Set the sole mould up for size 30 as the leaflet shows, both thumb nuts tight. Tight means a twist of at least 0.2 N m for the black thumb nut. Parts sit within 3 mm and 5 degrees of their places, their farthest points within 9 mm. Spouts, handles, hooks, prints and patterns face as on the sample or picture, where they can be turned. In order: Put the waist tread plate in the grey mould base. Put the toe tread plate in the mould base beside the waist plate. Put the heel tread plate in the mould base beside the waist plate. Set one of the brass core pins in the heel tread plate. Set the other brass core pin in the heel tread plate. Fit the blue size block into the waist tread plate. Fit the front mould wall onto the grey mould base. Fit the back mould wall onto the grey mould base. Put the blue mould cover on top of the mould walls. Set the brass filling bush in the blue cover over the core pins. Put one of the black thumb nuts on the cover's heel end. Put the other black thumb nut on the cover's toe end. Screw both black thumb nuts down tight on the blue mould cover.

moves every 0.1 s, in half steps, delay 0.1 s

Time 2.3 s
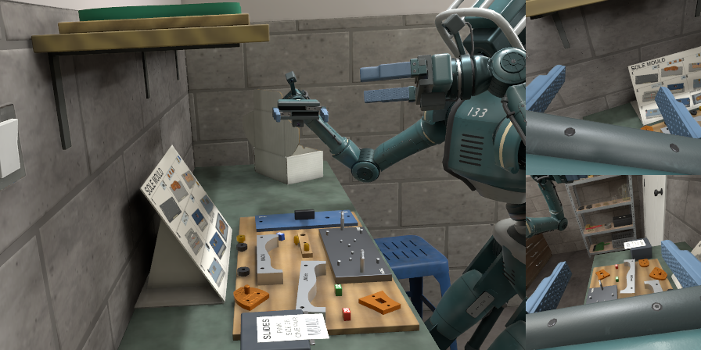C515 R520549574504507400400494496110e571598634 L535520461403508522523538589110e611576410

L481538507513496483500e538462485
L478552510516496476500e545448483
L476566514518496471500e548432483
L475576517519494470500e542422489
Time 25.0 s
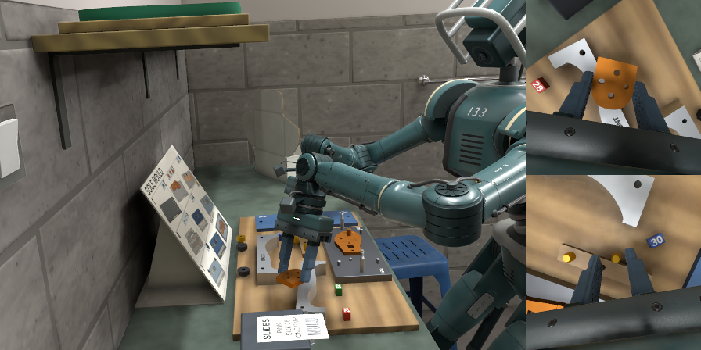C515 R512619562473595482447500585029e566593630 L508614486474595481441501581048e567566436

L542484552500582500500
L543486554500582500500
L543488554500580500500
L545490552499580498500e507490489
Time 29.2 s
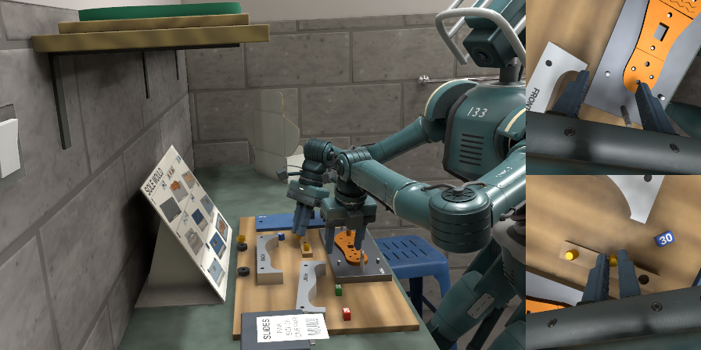C515 R514620560473595481444500583012e566594630 L533616518492596526597501526057e568568435

R563474421500472500500e482504453 L425470444492452507500
R566486419500470500500e483510447 L423474443493452509500
R568492418500470500500 L423474443496452509500
R566498419499470498500 L426480446497454511500
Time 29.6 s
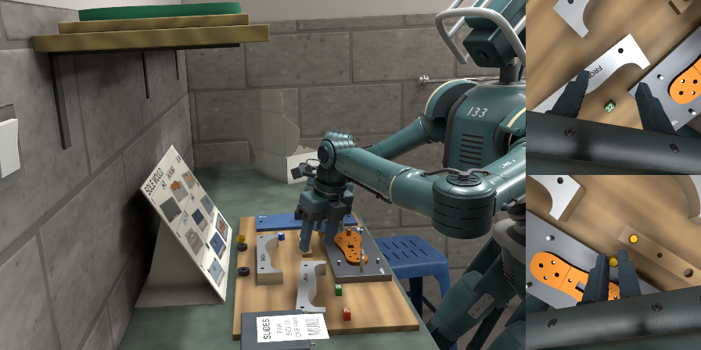C515 R528614543477595477428500570012e562595620 L517609505480597515580508559057e567562434

R560504425499472498500 L431484450497456511500
R550512438500478500500 L442492457499464510500
R538516454500484500500 L455500466501472509500
R525516471500490500500 L472506480500482507500
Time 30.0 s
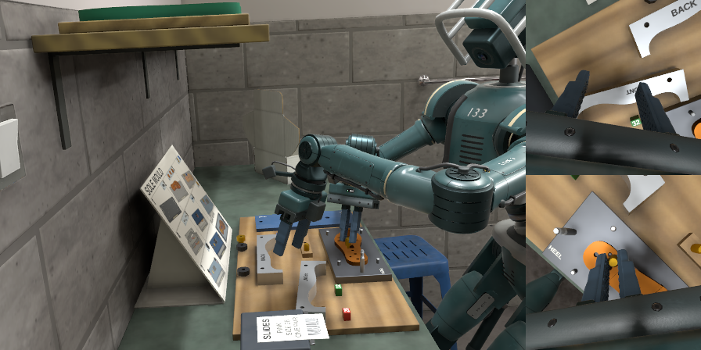C515 R541615527483595473416500554012e560596609 L502605494470595505556513582057e567561434

R512514486500494500500 L485510490499492503500
L494508497500496500500
hold
R500500500
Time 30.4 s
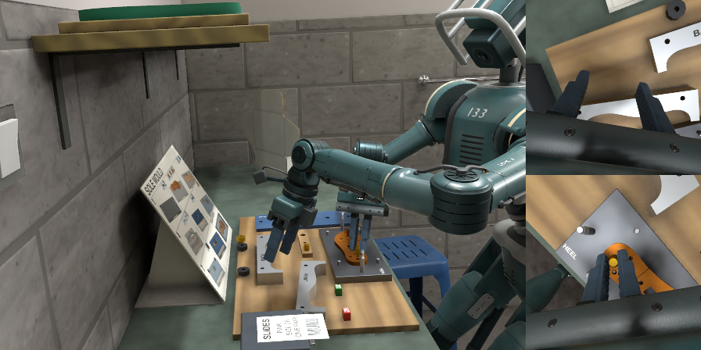C515 R544618523484595472413500549012e560597606 L498607491467594502548515586057e567561435

hold
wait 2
R500502500
R500506500
R498508501
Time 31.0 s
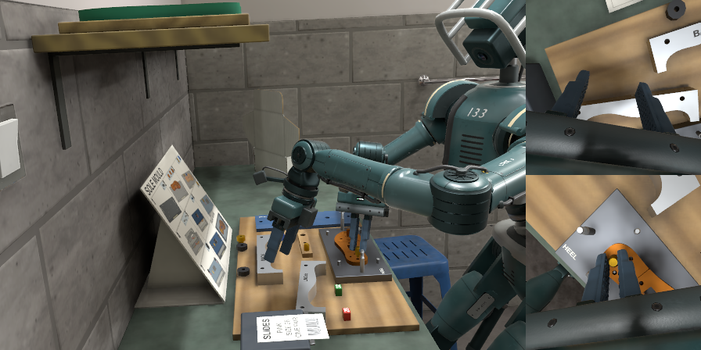C515 R544619523484595472413500549012e560597606 L498607491467594502548515586057e567561435

R498508501
R500508500
R500510500
R500508500
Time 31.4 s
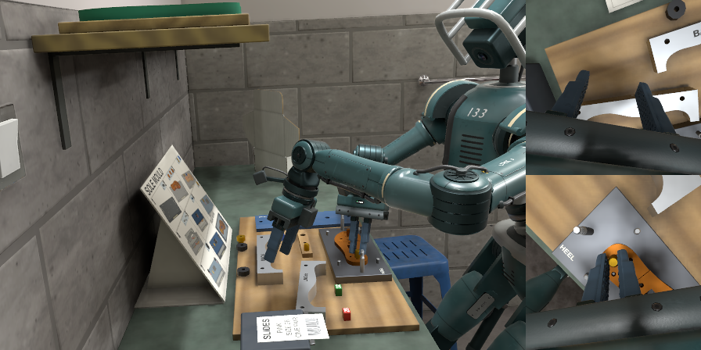C515 R544620523484595472413500549012e561598607 L498607491467594502548515586057e567561435

R500506500
hold
R500502500
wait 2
R500500500500500500523 L500500500500500500472
hold
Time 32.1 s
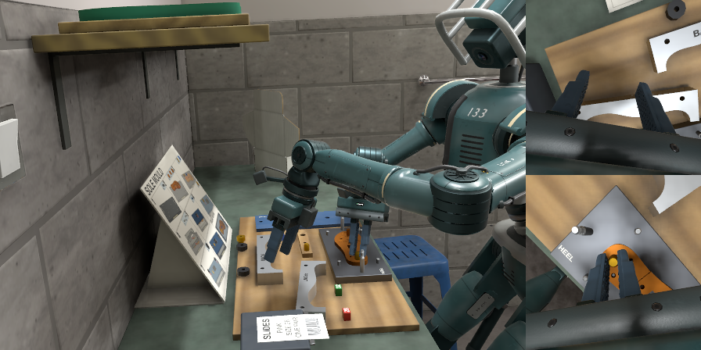C515 R544621523484595472413500549012e561598607 L498607491467594502548515586057e567561435

hold
R498498501
R498486508500502500500
R493472520503504501500 L501498502
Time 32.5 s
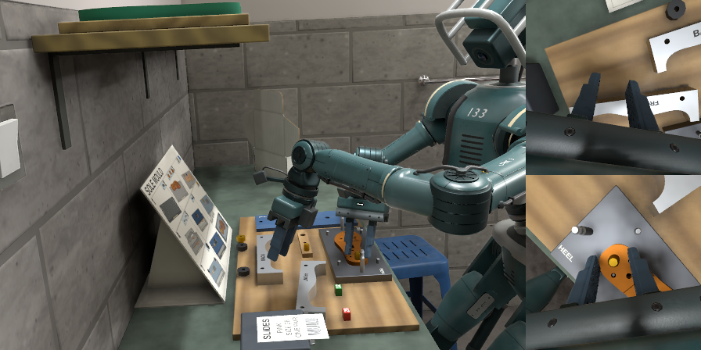C515 R544621523484595472413500549035e561598607 L498607491467594502548515586029e567561435

R486460550505506501500e488470535 L504492511500502500500
R476452581508510502500e481438569 L509488527502504499500
R469452604509514504500e488430590 L520492558503506498500
R465458614509516504500e503434596 L529502585505510497500
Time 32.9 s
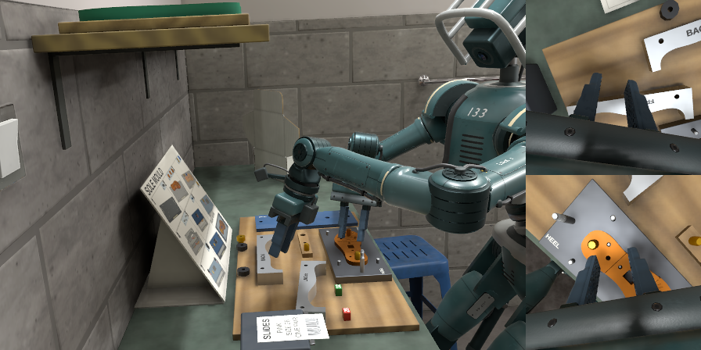C515 R541613534481595476415497553035e558591615 L499605494467594503549514586029e566561436

R465466618509518504500e517440597 L534510601506512494500
R465470618510518506500 L538518608508514493500
R466478615510516506500 L539524609509514495500
R469486609510516506500 L537528606507512496500
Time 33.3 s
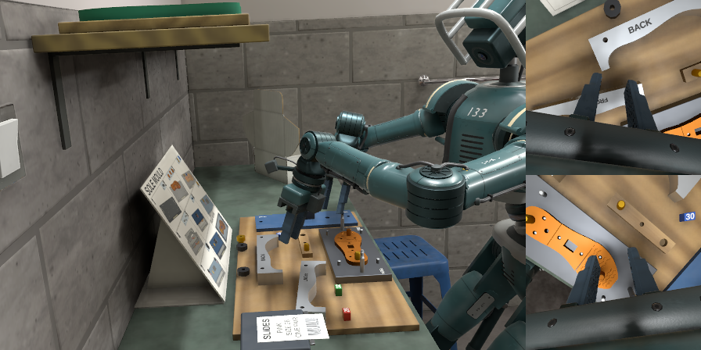C515 R533605560475596486424489564035e562578636 L506607515471595510557508582029e560563445

R472498591509514504500 L534530601507512496500
R479508570506510503500 L533532595508512498500
R486514543504506502500 L527532577506510499500
R493516520 L519530556505506497500
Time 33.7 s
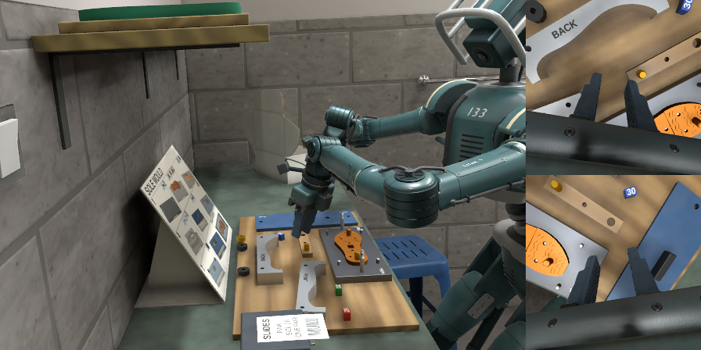C515 R527604581471595495431483571035e571575650 L514615540475595519565502576029e554569461

L510524533503504498500
R498504501 L505518516
R500500500 L504510507
hold
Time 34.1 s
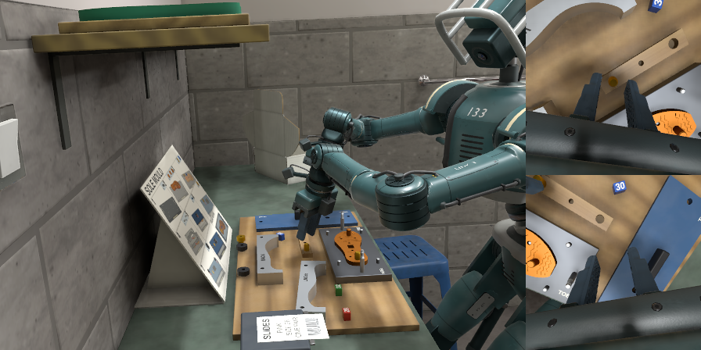C515 R526606583471595495431482571035e572575651 L516619547477595521567500574029e554571464

hold
hold
L499508498
L500516500
L500522500
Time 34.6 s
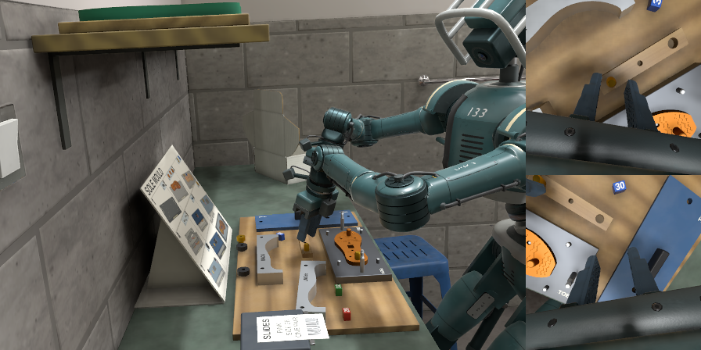C515 R526606583471595495432482571035e572575651 L517620547477595521567500574029e554571464

L500524500
L500524500
L500520500
L500512500
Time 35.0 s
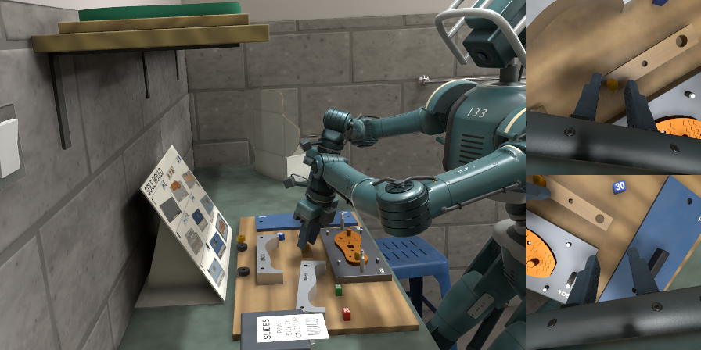C515 R526606583471595495432482571035e572575651 L517625547477595521567500574029e554574465

hold
hold
hold
L500498500500500500480
hold
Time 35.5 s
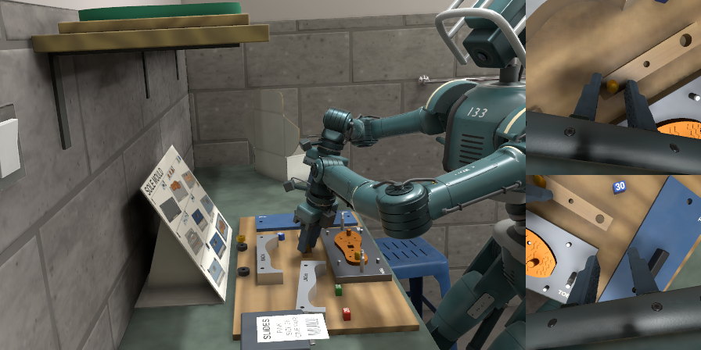C515 R526606583471595495432482571035e572575651 L517627547477595521567500574029e554575465

L500500500
hold
hold
hold
L500500500500500500496
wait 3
L502492499
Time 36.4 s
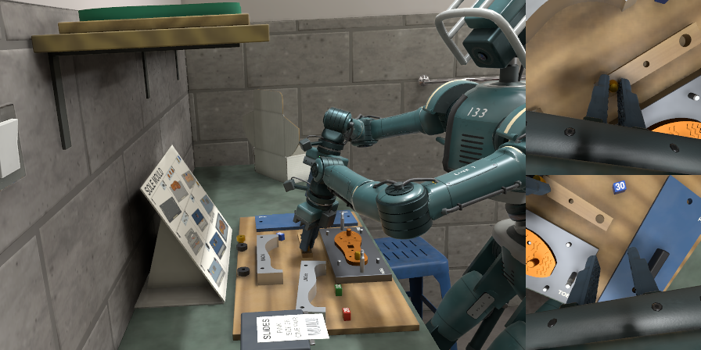C515 R526606583471595495432482571035e572575651 L517627547477595521567500574012e554575465

L505478497
L521462485502506499500e501476474
L552452467500516500500
L576458451500524500500
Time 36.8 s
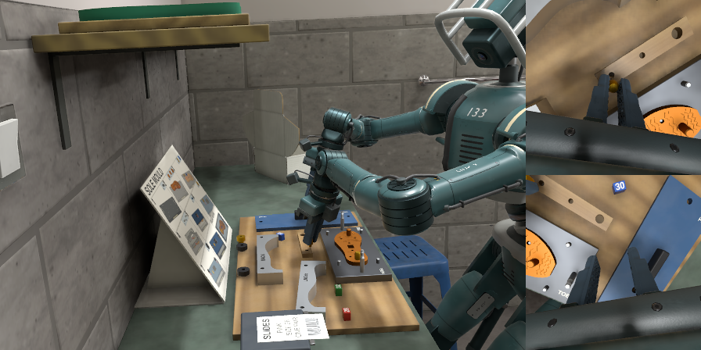C515 R526606583471595495432482571035e572575651 L522619543478595523571500570012e555570459

L588478444499528498500
L582498447499526498500
L570512457499520498500
L549516469499514498500
